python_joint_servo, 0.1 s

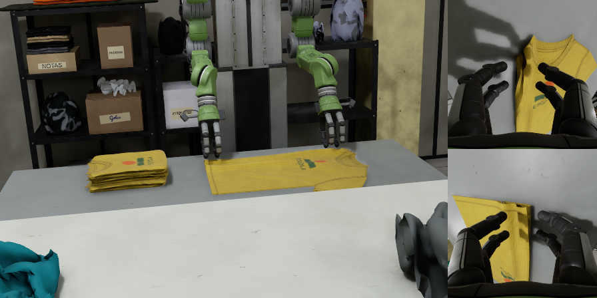R joints 3 -45 18 115 161 72 -23, 331 -204 43, 44 0 -90, -90 1 -44, 48, tips 18 -32 146, 18 32 147, -18 32 147, -18 -32 147. L joints 0 -39 7 121 159 75 -21, 332 198 43, 44 0 -90, 90 0 44, 48, tips 18 32 147, 18 -32 147, -18 -32 146, -18 32 147. Torso joints 774. Base. Camera 2211 -393 628, -95 11 -29, 13 99 -5
right.servo_j([0.048, -0.788, 0.314, 2.008, 2.815, 1.264, -0.398])
right.gripper.move(0.048)
right.move_thumb(0.018, -0.032, 0.146)
right.move_index(0.018, 0.032, 0.147)
right.move_middle(-0.018, 0.032, 0.147)
right.move_ring(-0.018, -0.032, 0.147)
left.servo_j([0.001, -0.676, 0.123, 2.117, 2.776, 1.308, -0.370])
left.gripper.move(0.048)
left.move_thumb(0.018, 0.032, 0.147)
left.move_index(0.018, -0.032, 0.147)
left.move_middle(-0.018, -0.032, 0.146)
left.move_ring(-0.018, 0.032, 0.147)
torso.move(0.774)
base.move(0.000, 0.000, 0.000)

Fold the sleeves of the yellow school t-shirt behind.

right.servo_j([0.045, -0.790, 0.361, 2.020, 2.752, 1.425, -0.450])
right.move_index(0.018, 0.033, 0.147)
right.move_middle(-0.018, 0.033, 0.147)
right.move_ring(-0.018, -0.032, 0.146)
left.servo_j([0.004, -0.674, 0.163, 2.135, 2.722, 1.469, -0.432])
left.move_index(0.018, -0.033, 0.147)
